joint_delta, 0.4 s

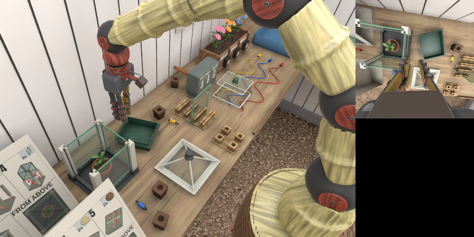R joints 8 16 26 82 0 55 -5, 666 -88 243, 1 0 -100, -7 -100 0, 23. Torso joints 256. Camera 290 435 879, 23 -65 -72, -92 -38 5

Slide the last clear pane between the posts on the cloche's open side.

R576464503532500507253500
